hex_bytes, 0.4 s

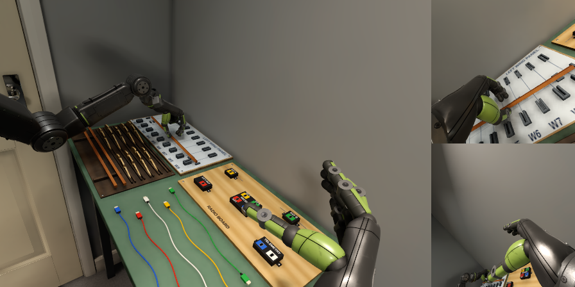R 112 196 252, -45 -7 89, 87 -26 42, 96, tips 15 -12 123, 21 106 124, 4 106 125, -13 107 122, -28 104 102. L -114 455 872, 6 100 2, -84 6 -54, 20, tips 15 -29 124, 24 -65 125, 6 -65 125, -10 -40 66, -22 -39 59. Base. Camera 484, 4 49 87, 100 -9 0

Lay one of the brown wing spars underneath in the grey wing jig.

8008008008008008000008008008008008008008008008008008008008008008008057F58967FC80281EC8D800800800800800800800800800800800800800800800800800800
